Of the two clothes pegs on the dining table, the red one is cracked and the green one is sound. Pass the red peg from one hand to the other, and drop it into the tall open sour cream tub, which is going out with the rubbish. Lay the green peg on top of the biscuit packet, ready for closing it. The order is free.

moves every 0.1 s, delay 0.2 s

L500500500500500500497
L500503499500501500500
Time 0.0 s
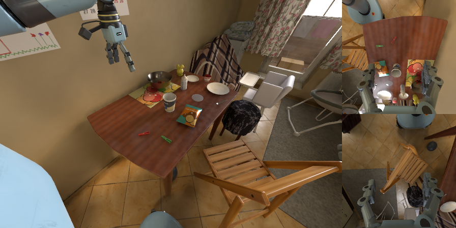C545 R617571275501600500424501565104e568541218 L449555372500600500424500565104e393508317

L501508497500503500489
L503517494500507500500
L505528492500511500487
L506538490500514500500
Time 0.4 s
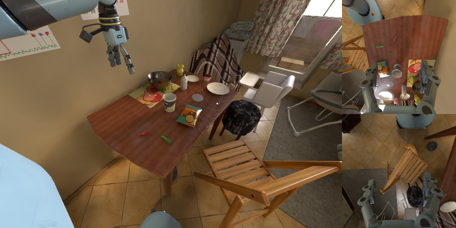C545 R617571275501600500424501565104e568541218 L450561371500600500429500570091e394511316

L507544488500516500484
L508547487501518500500
L508548486501518500486
R500499499 L507545487500517500500
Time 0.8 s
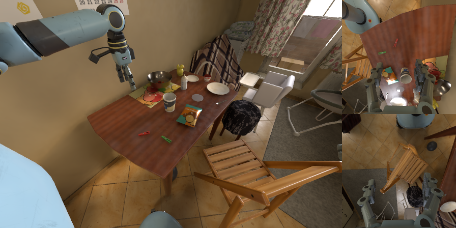C545 R617571275501600500424501565104e568541218 L452578366500600500446500584071e399524308

L506539488500515500495
L505529491501511500500
L503519495501507500500
L501510497500504500500
